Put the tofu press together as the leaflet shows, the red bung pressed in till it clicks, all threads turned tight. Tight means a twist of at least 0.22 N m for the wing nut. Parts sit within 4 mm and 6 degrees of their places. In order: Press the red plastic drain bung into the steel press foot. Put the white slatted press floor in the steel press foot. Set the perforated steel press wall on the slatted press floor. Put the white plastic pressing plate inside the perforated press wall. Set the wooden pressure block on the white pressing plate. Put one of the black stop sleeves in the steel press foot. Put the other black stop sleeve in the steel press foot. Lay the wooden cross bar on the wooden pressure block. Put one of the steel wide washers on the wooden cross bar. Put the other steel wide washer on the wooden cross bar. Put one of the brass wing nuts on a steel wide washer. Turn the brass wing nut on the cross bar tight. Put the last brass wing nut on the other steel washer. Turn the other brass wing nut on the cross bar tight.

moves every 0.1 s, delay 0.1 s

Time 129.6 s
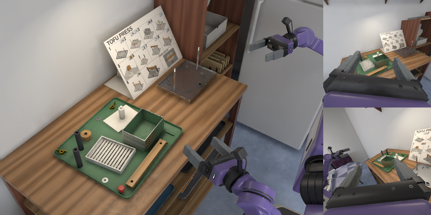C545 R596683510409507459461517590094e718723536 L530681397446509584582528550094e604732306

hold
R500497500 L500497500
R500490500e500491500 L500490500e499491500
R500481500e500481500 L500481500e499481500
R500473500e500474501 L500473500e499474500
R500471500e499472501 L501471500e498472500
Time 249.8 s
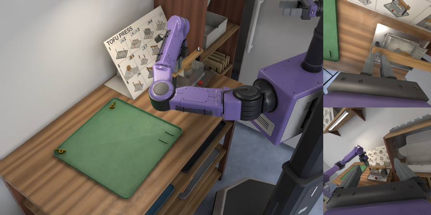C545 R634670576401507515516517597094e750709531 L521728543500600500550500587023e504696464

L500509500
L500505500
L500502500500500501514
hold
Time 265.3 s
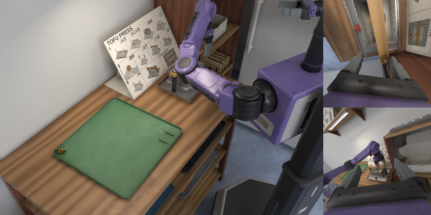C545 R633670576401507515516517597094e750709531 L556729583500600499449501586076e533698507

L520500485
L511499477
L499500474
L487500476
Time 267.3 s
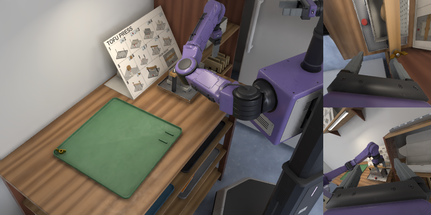C545 R633670576401507515516517597094e750709531 L562729578500600500449500586076e530701504

L474500486
L471500496
L475500508
L482500519
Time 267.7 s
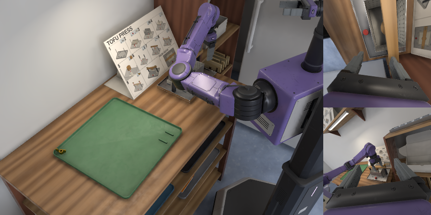C545 R634670575401507515516517597094e750709531 L554729572500600500449500586076e524701499

L495500524
L507500525
L514501519
L512500511
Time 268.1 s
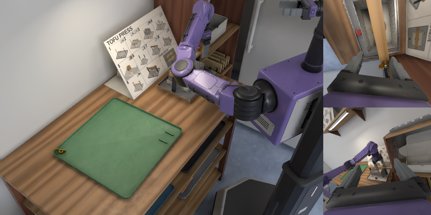C545 R633670575401507515516517597094e750709531 L551729579500600499449501586075e527699503

L507500505
hold
hold
hold
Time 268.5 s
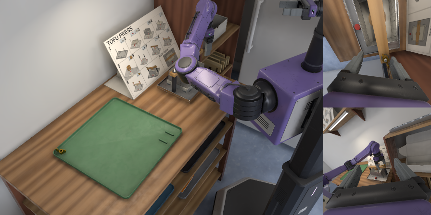C545 R634670576401507515516517597094e750709531 L554729582500600499449500586076e530698505

hold
L499500501500499500500
L497500505500493500500
L494501510500485500500
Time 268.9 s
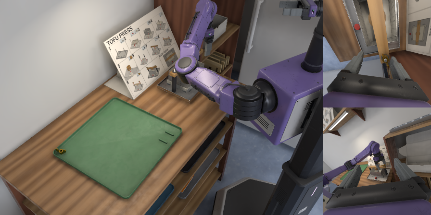C545 R634670576401507515516517597094e750709531 L554729582500600500448500586076e530699505

L492502513500480500500
L492504514500478500468
L494503510501481500500
L497502505501485501500
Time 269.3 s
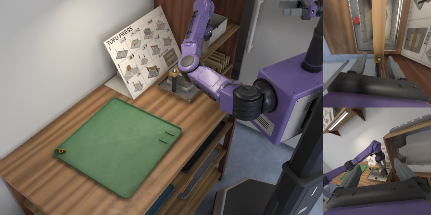C545 R634670576401507515516517597094e750709531 L551730586500600499430501572045e533698507

hold
L499500500500496500500
hold
hold
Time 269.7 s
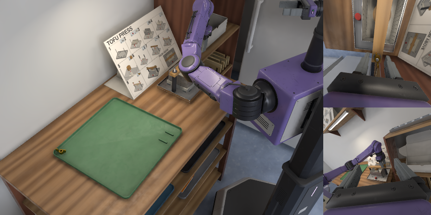C545 R634670576401507515516517597094e750709531 L550730587500600500423500564044e534699508

hold
L500499500500500500460
L500499500500500500460
L500500500500500500461
